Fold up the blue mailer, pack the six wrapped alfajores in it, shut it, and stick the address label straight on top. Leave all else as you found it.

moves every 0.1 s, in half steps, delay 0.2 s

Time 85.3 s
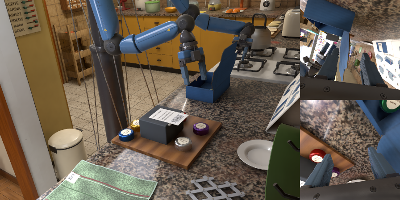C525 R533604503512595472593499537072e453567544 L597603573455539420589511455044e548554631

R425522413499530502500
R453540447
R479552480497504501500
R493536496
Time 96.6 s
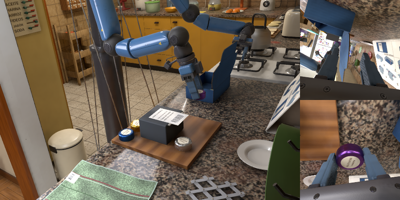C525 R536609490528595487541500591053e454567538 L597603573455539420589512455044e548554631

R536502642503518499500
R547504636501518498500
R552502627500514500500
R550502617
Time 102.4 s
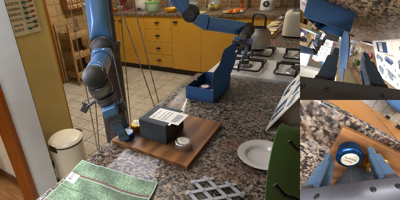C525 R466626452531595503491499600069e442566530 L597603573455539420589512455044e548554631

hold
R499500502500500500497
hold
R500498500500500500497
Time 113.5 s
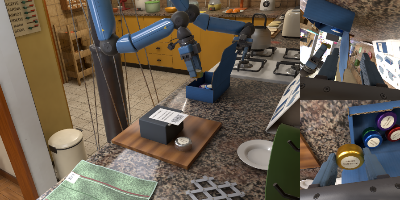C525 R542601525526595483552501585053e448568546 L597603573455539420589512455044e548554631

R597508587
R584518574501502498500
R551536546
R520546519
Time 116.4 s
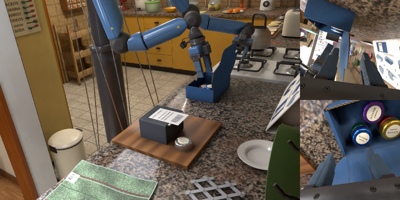C525 R547604523520597486564498577063e458566545 L597602573455539420589511455044e548554631

R444502359506514510500
R451502354507514508500
R453500353507514508500
R453500353504514509500
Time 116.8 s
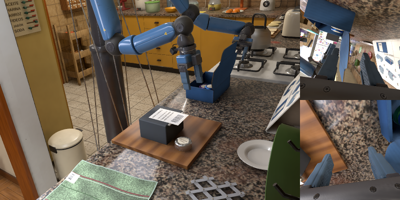C525 R531604494513599489571498570072e456566539 L597602573455539420589511455044e548554631

R455500354504514509500
R454498356505512507500
R456498361503508504500
R462504375
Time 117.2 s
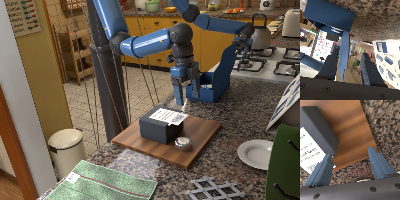C525 R522605463506600494578499562072e464562523 L597603573455539420589512455044e548554631

R471518411
R482528448
R491522478
hold
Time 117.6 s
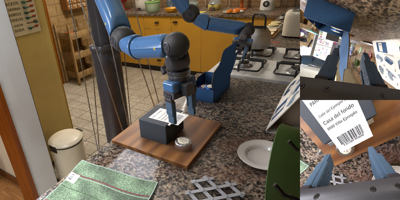C525 R514607437505600495580499560072e467554507 L597603573455539420589512455044e548554631

hold
R500498500
R501504498
R502526496
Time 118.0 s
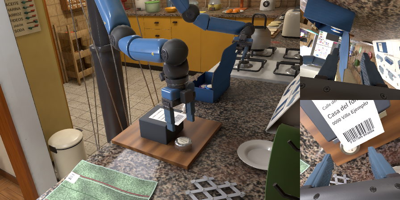C525 R513609434504600495580500560072e467553505 L597603573455539420589512455044e548554631

R503548495
R502560496
R504560497500500500497
R503552499500500500496
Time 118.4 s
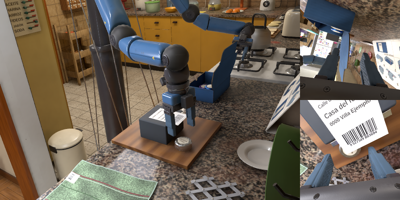C525 R513615434504600495580500560072e468552504 L597603573455539420589511455044e548554631

R501538498
R501520498
R500504500500500500497
hold
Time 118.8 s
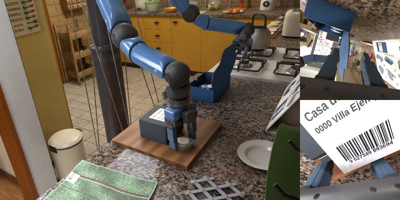C525 R514626433504600495580500560071e469550502 L597603573455539420589512455044e548554631

R499498502500500500497
R500500500
R500500500500500500497
hold
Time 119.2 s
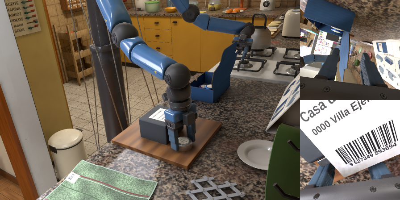C525 R514627433504600495580500560062e470550502 L597603573455539420589512455044e548554631

R498500499500500500497
hold
R500498500498500499497
hold
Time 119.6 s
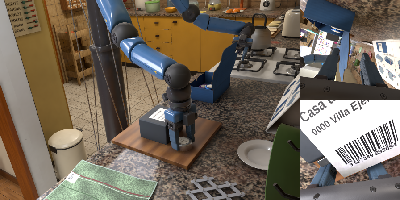C525 R514627433504600495580500560056e470550502 L597603573455539420589512455044e548554631

hold
R499500502500500500497
hold
hold
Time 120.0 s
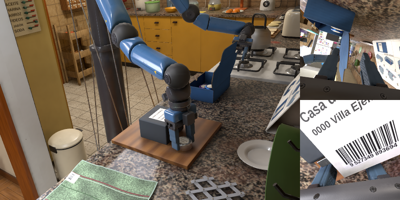C525 R514627433505600494580500560054e469551502 L597603573455539420589512455044e548554631

hold
R514470489
R529438483
R533406492
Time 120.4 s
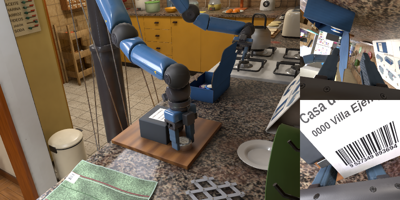C525 R514627433504600494580500560052e469551502 L597603573455539420589512455044e548554631

R531390514
R529416566
R529458620502496501500
R526486648502490501500
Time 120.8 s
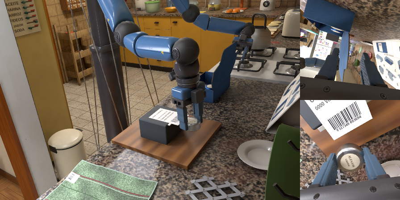C525 R520609432505600494580500560052e472549502 L597603573455539420589512455044e548554631

R527496650502486501500
R526502652502484501500
R527502650500484500500
R527502650502484501500
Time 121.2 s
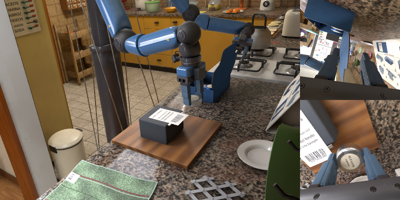C525 R527603465505600494575500566052e468559520 L597603573455539420589511455044e548554631

R527502650502484501500
R530502650503484499500
R534506650503482499500
R543514645502482501500
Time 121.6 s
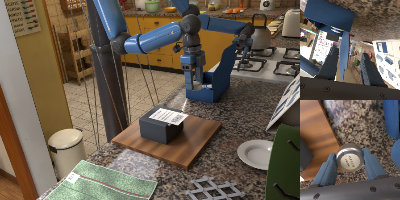C525 R533603493505600495568501573052e462565535 L597603573454539420589512455044e548554631

R553522639502484501500
R558526628
R557524617
R546520595
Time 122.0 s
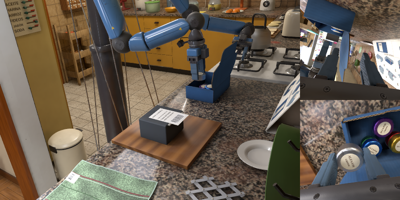C525 R543606528505600495558501582052e463565543 L597603573455539420589511455044e548554631

R532514570
R517508538
R505504512501498498500
R500500500
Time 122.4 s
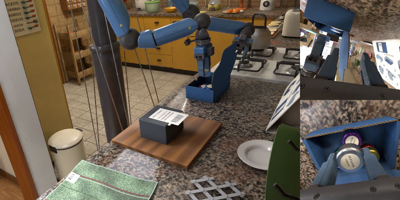C525 R552610546505600496558501582052e470563548 L597603573455539420589512455044e548554631

hold
hold
hold
R499530502
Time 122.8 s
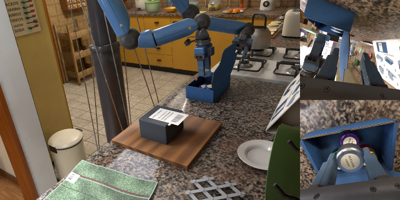C525 R552611547506600496557500582052e470563548 L597603573455539420589512455044e548554631

R499560502
R497564501
R498548499
R498526499
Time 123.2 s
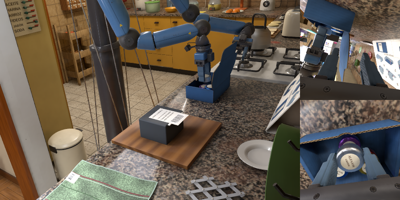C525 R553619547505600496557500582052e469563548 L597603573455539420589511455044e548554631

R500506500500500500511
hold
hold
hold
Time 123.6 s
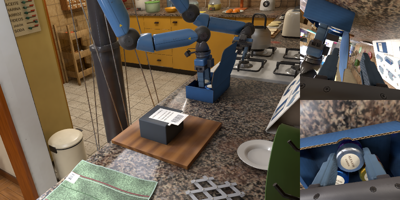C525 R552624547505600496557500582052e469564548 L597603573455539420589512455044e548554631

hold
hold
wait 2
R493476510526520506500
R488450519552540513500
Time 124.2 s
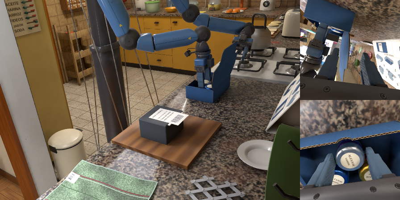C525 R552624547506600496557500582063e469564548 L597603573455539420589512455044e548554631

R488438519563546514500
R488436514564546515500
R483438503565546517500
R480442490563544516467
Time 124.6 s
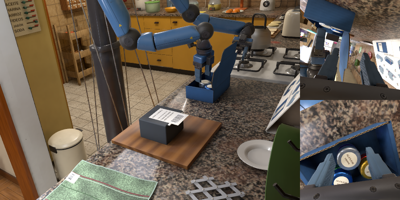C525 R551615550501597526575482564063e470563544 L597603573455539420589511455044e548554631

R479450480563546516500
R479456471563546516500
R479460462564546515500
R479462458564546515500 L502500496
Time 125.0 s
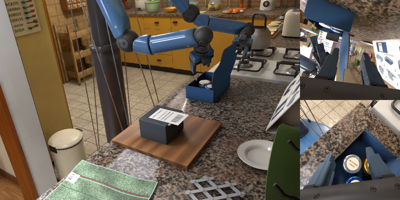C525 R547603549507574567593472522063e468563537 L597603573455539420589512455044e548554631

R481464457564546515500 L514504476501500503500
R482466455563544516500 L528508454503500504500
R484466452563544516500 L533508449503500504500
R487464446560544515500 L528506458
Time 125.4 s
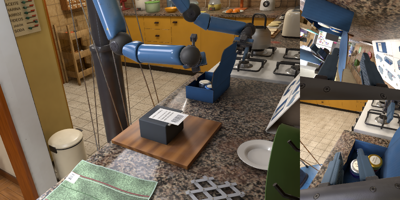C525 R542595540528538588596483477030e460565534 L598603571454539420589512455044e551552629

R500458428546534510500 L516502477502500501500
R520452416530522506500
R559454423516512504500
R590462438
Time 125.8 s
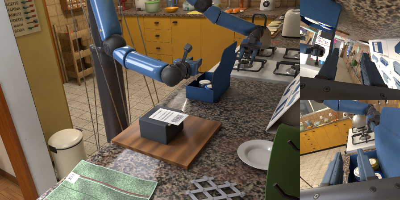C525 R540587527553504585584510447030e455566533 L604604562453538421588515455044e564540623

R591470454
R570480468
R537490485
R508496497
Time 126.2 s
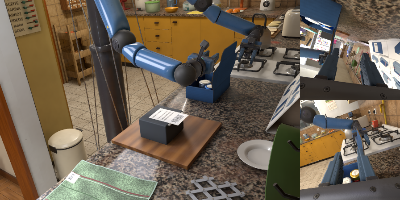C525 R556578512557499582581515444030e468559519 L603604562453539421588515455044e564540623

R496498503
hold
hold
hold
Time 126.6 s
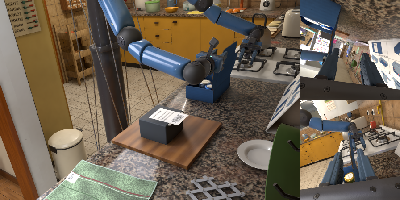C525 R561577510557499582581515444030e472557516 L604604562453539421588515455044e564540623

L503502499
R501502498
R500500500
hold
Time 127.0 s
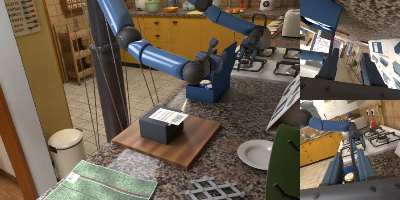C525 R561577510557499582581515443030e472557517 L604605562453539421588515455044e564540623

hold
hold
R522500527499504502500 L483510476502500501500
R543502553500506504490 L470518453503500504500
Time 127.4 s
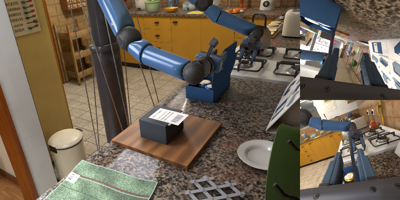C525 R561577510557499582581515443030e472557516 L604604562453539421588515455044e565540623

R543500556501506503500 L477512466
R536500545500506500500 L494502490
R520500528
hold
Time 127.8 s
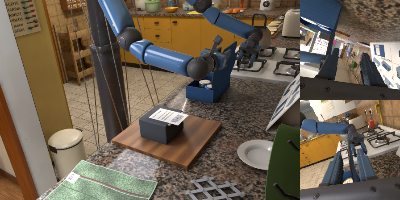C525 R568577519560501580579516441030e472558521 L600607555453539421588517455044e562541620

R500498500
R499500497500500500480
hold
R500498500
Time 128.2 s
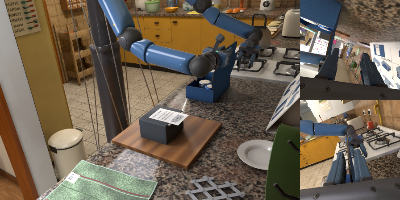C525 R571577523561501579578516440020e473559523 L600607556453539421588517456044e562542620

hold
L498500504
L488498510
L480494517500502500500
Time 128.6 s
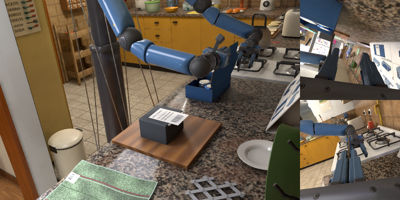C525 R570577522561500579578517440006e473559523 L599607555453539421588517456044e562542620

L477494515500504500500
L480496508498504499500
L478498504497506501500
L476498503499506502500
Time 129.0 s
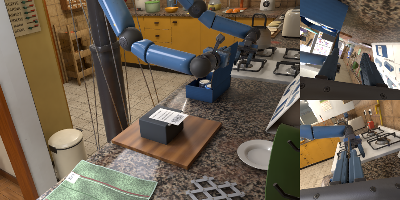C525 R571577522561500580578517440006e473559523 L597606558452539422588517455044e555548623

L474496498499508502500
L471496494499508502500
L471496487498508499500
L468498484498508499500
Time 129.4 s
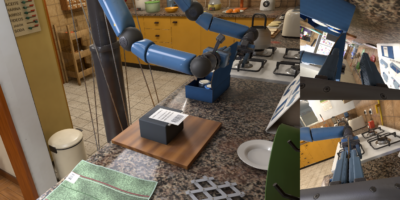C525 R571577522560501580579517441006e473558523 L592606558448538423585517451044e552551623

L464498482499508502500
L463498484499508502500
L472498479
L485500472
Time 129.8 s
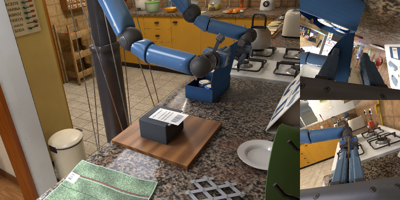C525 R570577522560501580579517440006e473558523 L586605556444538426583517446044e548553622

R499500502500502500500 L495500470
L498502472
L489506472500502500500
L483508471500504500500
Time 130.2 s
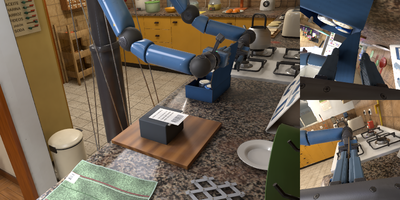C525 R570577522561501579578516440006e473559523 L581605550442537428581517444045e546553620

L488506480
hold
hold
L499498502500500500460
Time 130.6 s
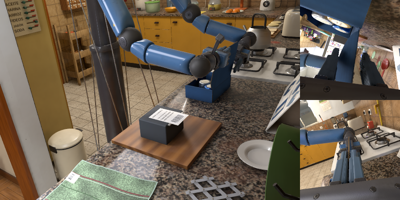C525 R570577522561501579578517440006e473559523 L579606545440537429580517442045e547552616

L499498502500500500460
L500500500500500500460
R502500501
L503500499500500500468
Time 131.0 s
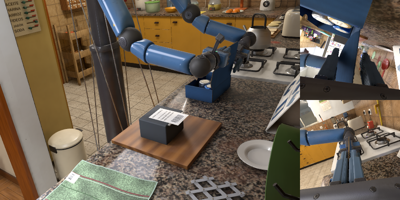C525 R570577522561501579578517440006e473559523 L579606545440537429580517442045e547552617

hold
L500498500
hold
hold
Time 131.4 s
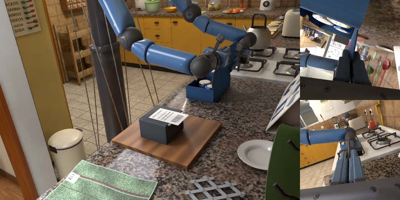C525 R571577523560500580579516441007e473558523 L579606545439536430579517441009e548551616

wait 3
R500500500
R498500499
hold
hold
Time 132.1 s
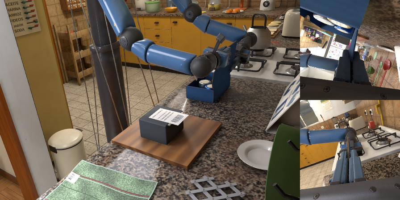C525 R570577522560500580579516441007e473558523 L579606545439536430578517440008e548551616

hold
R500500500499504502510
R500500500499504502509
hold
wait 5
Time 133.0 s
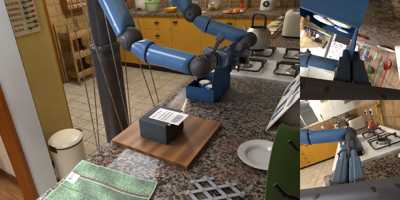C525 R570577523560500580579517441007e473558523 L578606545438536430578517440008e548551616

R486500497488500483500
R464500491466496451500
R449502490449494429500
R444510492438494415500
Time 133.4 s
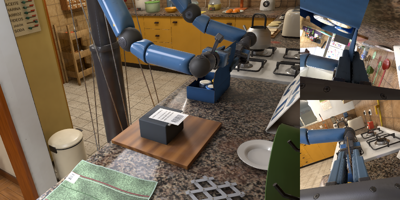C525 R570577522561501579578515440016e472559523 L579606545440537429579517441008e548552616

R451518500434496408484
R462528508434498408500
R474534511436498409500
R483538512437498412500
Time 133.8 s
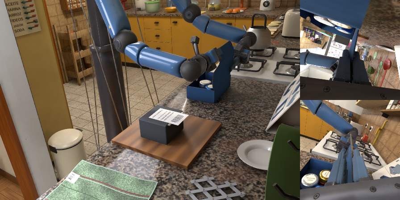C525 R559579521558500582565439454016e467561525 L578606545439537430579515440009e547552616

R489540508438500415500
R496540503440500416500
R504538497439500417500
R508536493439500417500
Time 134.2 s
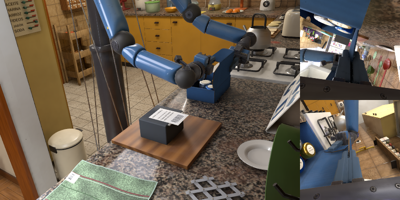C525 R555585523557499582515402489002e465562526 L578606545439536429579516440008e548552616

R512532490442500424500
R512524490454500441500
R508516493467500459500
R504508497481500479500
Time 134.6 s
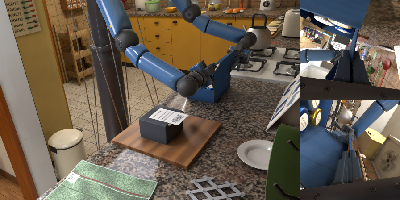C525 R557594522557499582448422535002e470559521 L578606545439537430579516440008e548552616

R497502501498500504500
R488490505523498539500
R483478512546498568518
R483470512555498582500
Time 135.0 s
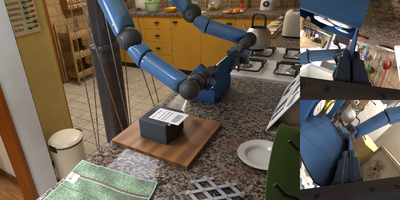C525 R558595521558499582436437544002e472558520 L578606545439536429579516440008e548552616

R487468509555498582524
R492470503550500570500
R494474495539500556505
R489480486527500539500
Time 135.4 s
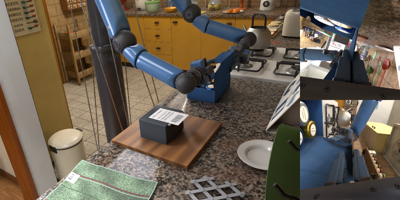C525 R555591523557500582476405517017e466562525 L579606545440537429579517441008e548552616

R484486474517500524500
R478490460500498504500
R476490450483494485514
R485496450466492469500
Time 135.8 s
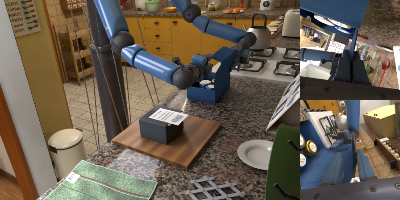C525 R553586521557500582513401491030e464562525 L579606545440536429579517441008e548552616

R498500456454490459500
R507502459449488454500
R514504460448488453500
R515508458447488455500
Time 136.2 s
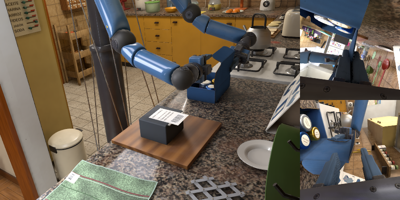C525 R549584510554507584499400508044e467559518 L579606545440537429579517441008e548552616

R515512461447488455500
R516522463448488453500
R514532469448488453500
R512538477449490454500
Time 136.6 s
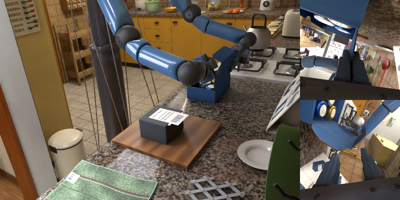C525 R553586500551523583459422547044e472554511 L579606545440536429579517441008e548552616

R510542485450490457500
R507546490456492462500
R506540492465494471500
R504522493481496484500
